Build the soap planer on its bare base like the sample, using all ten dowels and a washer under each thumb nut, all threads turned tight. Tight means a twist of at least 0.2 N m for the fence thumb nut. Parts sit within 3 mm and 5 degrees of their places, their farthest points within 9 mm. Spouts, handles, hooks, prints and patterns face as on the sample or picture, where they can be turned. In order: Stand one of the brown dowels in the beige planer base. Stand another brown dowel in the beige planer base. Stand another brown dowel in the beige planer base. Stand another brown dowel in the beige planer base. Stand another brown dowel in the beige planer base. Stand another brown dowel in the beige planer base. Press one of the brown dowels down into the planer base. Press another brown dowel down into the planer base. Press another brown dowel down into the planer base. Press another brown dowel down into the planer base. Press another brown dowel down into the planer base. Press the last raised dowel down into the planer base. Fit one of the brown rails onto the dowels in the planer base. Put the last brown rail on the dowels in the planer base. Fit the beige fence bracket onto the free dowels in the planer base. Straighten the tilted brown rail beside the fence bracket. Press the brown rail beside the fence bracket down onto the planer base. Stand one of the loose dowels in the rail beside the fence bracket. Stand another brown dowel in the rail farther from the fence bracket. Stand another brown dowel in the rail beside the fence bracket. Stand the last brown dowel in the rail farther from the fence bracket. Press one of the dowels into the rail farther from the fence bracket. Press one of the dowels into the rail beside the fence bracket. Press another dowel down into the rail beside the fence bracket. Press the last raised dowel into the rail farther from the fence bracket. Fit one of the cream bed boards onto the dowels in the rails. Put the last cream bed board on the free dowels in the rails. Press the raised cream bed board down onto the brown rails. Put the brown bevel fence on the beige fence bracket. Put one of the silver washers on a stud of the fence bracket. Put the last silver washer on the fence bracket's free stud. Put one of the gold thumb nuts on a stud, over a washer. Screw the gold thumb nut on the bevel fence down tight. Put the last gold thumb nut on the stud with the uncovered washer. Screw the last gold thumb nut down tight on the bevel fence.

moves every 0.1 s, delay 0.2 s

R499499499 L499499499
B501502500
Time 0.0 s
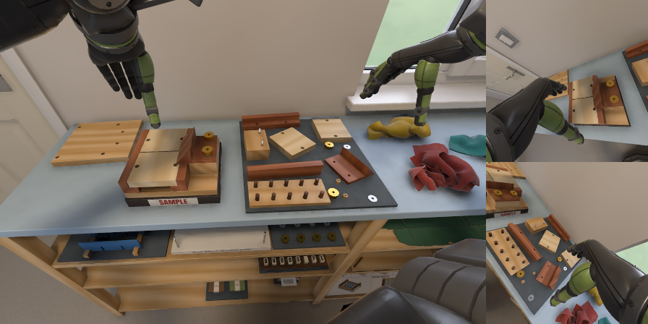C543 R573553348500600499455501589096t515488623i521606624m504606625r487607622l472604602e621557288 L458547339500600500546500411096t515512623i521394624m504394625r487393622l472396602e411520270

B503507498
B506513497
B509520495
B512527494
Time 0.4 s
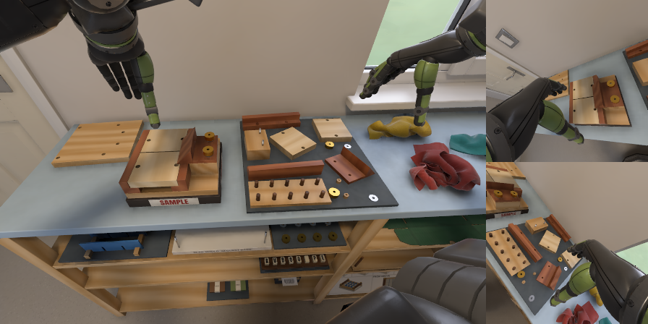C543 R573553348499600499455501589096t515488623i521606624m504606625r487607622l472604602e619557288 L458547339500600500546501411096t515512623i521394624m504394625r487393622l472396602e410520270

B515533492
B518538491
B520544490
B522549488
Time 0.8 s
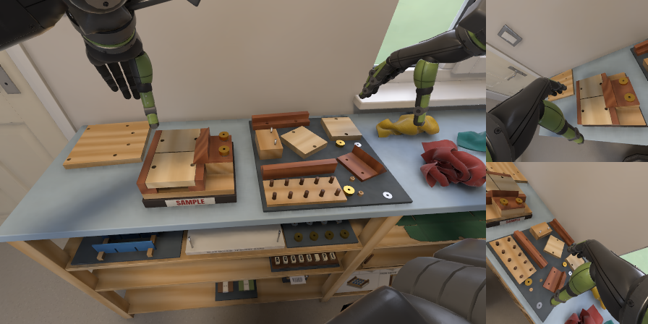C543 R573553348500600499455500589096t515488623i521606624m504606625r487607622l472604602e620557288 L458547339500600501546500411096t515512623i521394624m504394625r487393622l472396602e410520270

B524553487
B526556487
B528559486
B529562485
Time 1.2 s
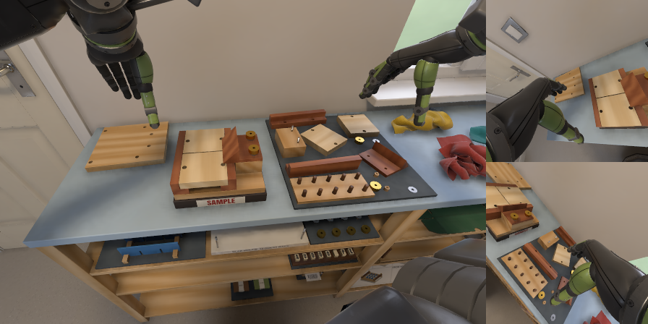C543 R573553348500600499455500589096t515488623i521606624m504606625r487607622l472604602e620557288 L458547339500600500546500411096t515512623i521394624m504394625r487393622l472396602e411520270

B529564485
B530565485
B531566484
B531566484
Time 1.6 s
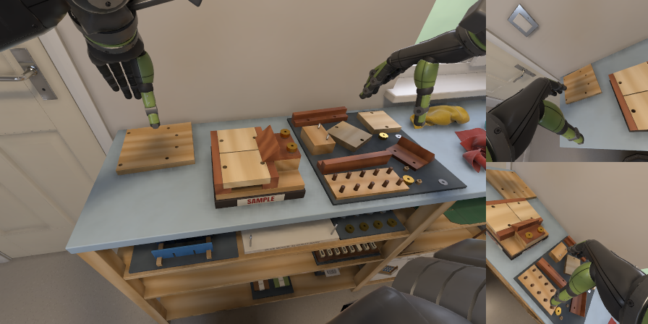C543 R573553348500600499455501589096t515488623i521606624m504606625r487607622l472604602e621557288 L458547339500600500546500411096t515512623i521394624m504394625r487393622l472396602e411520270

B530565484
B529563485
B528560486
B526557487
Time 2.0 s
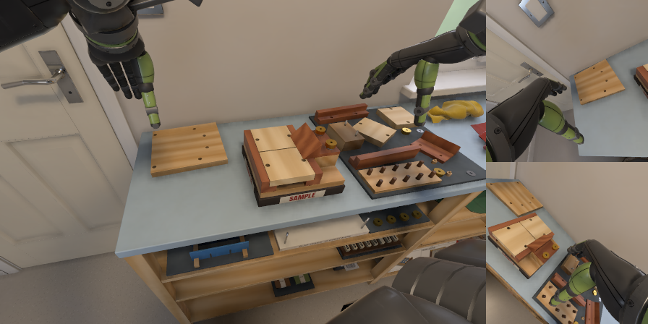C543 R573553348500600499455501589096t515488623i521606624m504606625r487607622l472604602e621557288 L458547339500600500546500411096t515512623i521394624m504394625r487393622l472396602e412520270

B525554487
B523550488
B521546489
B519541490
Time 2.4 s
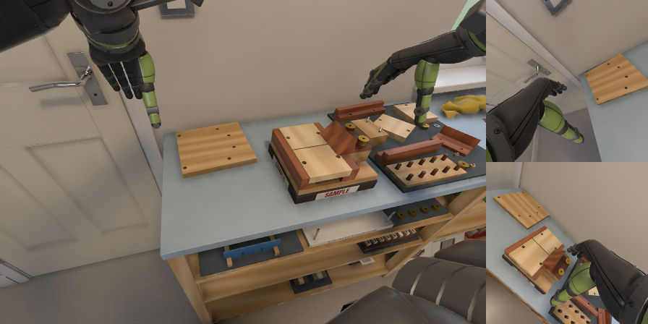C543 R574553348500600499455501589096t515488623i521606624m504606625r487607622l472604602e624557289 L459548339500600500546500411096t515512623i521394624m504394625r487393622l472396602e415520270

B516535491
B513529493
B510522495
B507516496
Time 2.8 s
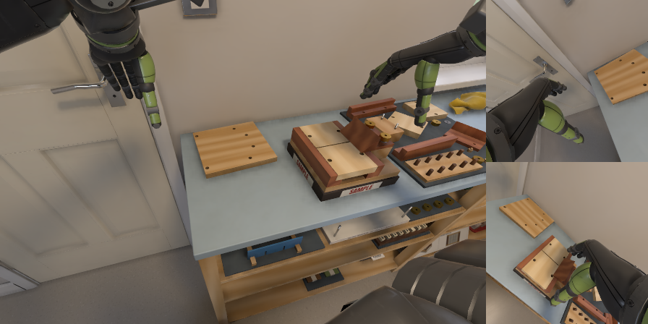C543 R574553348500600499455501589096t515488623i521606624m504606625r487607622l472604602e622557288 L459548340500600500546500411096t515512623i521394624m504394625r487393622l472396602e412520270

B504509498
hold
hold
hold
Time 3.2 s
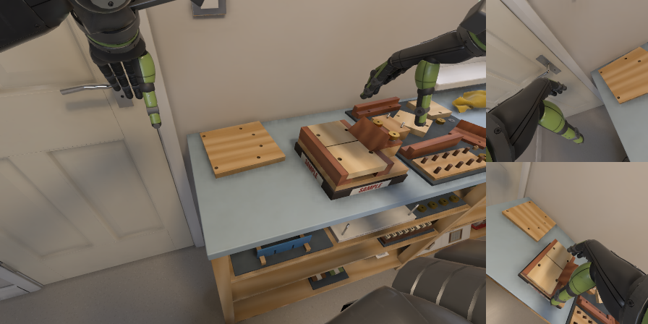C543 R574553348500600499455501589096t515488623i521606624m504606625r487607622l472604602e621557288 L459547339500600500546500411096t515512623i521394624m504394625r487393622l472396602e412520270

hold
Ri501500500r500487501l500497502
Ri502500500m501500500r500460494l502476507
Ri502500500m502500500r502439468l506444494
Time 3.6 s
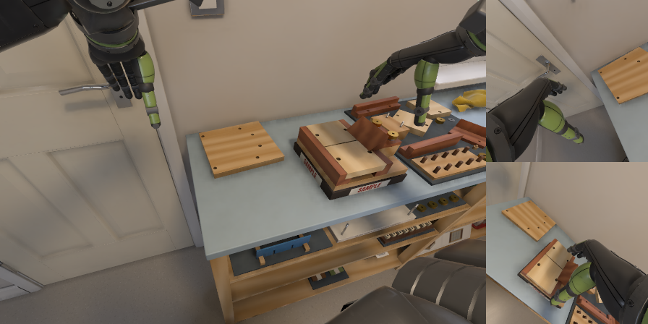C543 R573553348500600499455501589096t515488623i521606624m504606625r487604622l472604603e621557288 L458547339500600500546500411096t515512623i521394624m504394625r487393622l472396602e411520270

Rm502500500r503450451l507440465
Rr502476457l504463454
Rr501495479l501492467
Rl500501486
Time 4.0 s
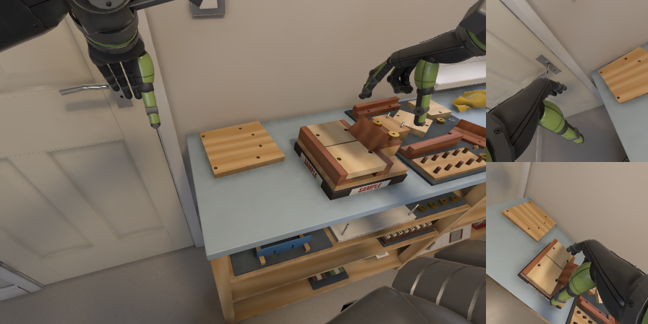C543 R573553348500600499455501589096t515488623i523606624m506606625r490540577l479538575e621557288 L458547339500600500546500411096t515512623i521394624m504394625r487393622l472396602e411520270

Rr500500495l501501494
Rr500501495 L494499496
Rl500500499 L486499491
L476499486
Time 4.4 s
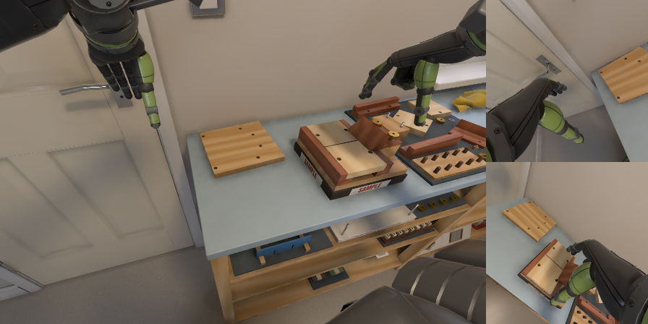C543 R573553348500600499455501589096t515488623i523606624m506606625r490540568l479539560e621557288 L457547339500600500546500411096t515512623i521394624m504394625r487393622l472396602e410520270

L468499482
L461499479
L456499476
L453499474e466506466
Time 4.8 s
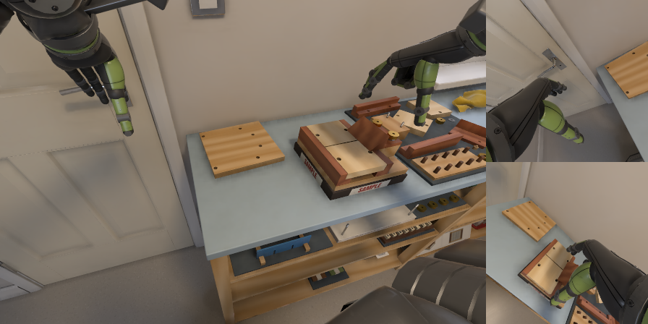C543 R573553348500600499455501589096t515488623i523606624m506606625r490540566l478539560e621557288 L445547332500600501546501411096t515512623i521394624m504394625r487393622l472396602e399522262

L452499473
L452499473
L452499474
L452499474
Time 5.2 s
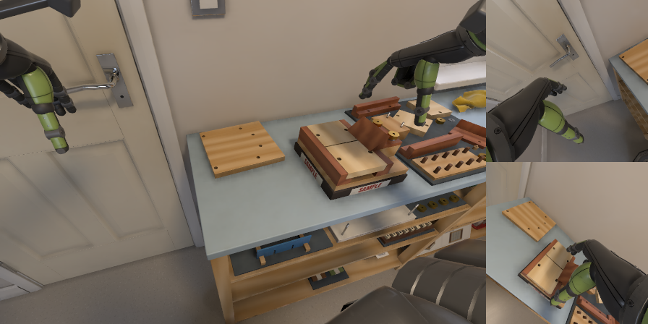C543 R573553348500600499455501589096t515488623i523606624m506606625r490540566l478539560e621557288 L424547321500600501546501411096t515512623i521394624m504394625r487393622l472396602e385526247

L453499474
L453499474e483510460
L452499474e486510460
L452499474e489510462
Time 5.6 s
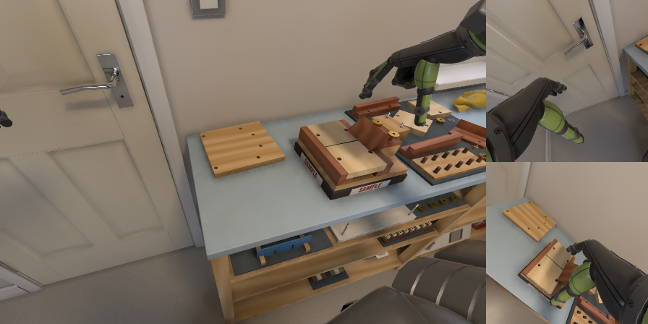C543 R574553348500600499455501589096t515488623i523606624m506606625r490540566l478539560e621557288 L402547309500600501546501411096t515512623i521394624m504394625r487393622l472396602e376532230

L453499474
L458500477
L466500481
L474500486
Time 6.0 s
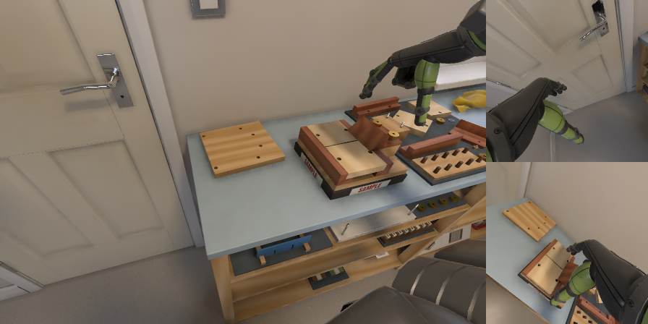C543 R574553348500600499455501589096t515488623i523606624m506606625r490540566l478539560e621557288 L385547299500600501546501411096t515512623i521394624m504394625r487393622l472396602e372537215

L481499490
L490499495
L496499498
hold
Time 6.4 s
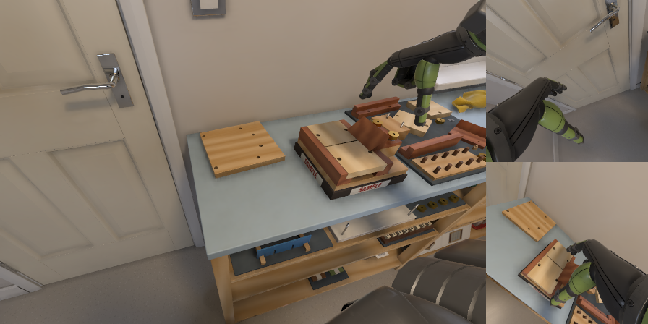C543 R574553348500600499455501589096t515488623i523606624m506606625r490540566l478539560e621557288 L376547295500600501546501411096t515512623i521394624m504394625r487393622l472396602e372539210

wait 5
L499499500
hold
hold
hold
hold
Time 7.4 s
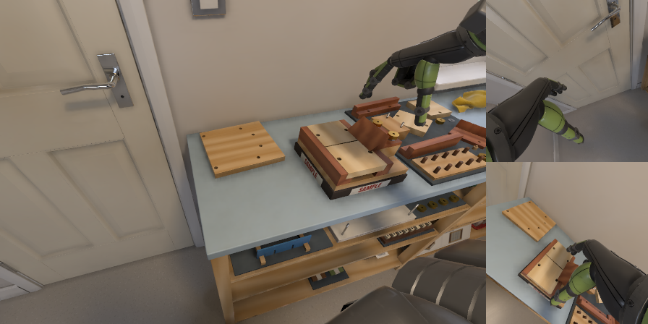C543 R574553348500600499455501589096t515488623i523606624m506606625r490540566l478539560e621557288 L376547295500600500546500411096t515512623i521394624m504394625r487393622l472396602e372539210

R500499500
R500500501500501501500
R501500502500502502500
R501500502500502502500
R501501503500503503500e500505499
R502501504500503504500
R502501505501504505500e499508500
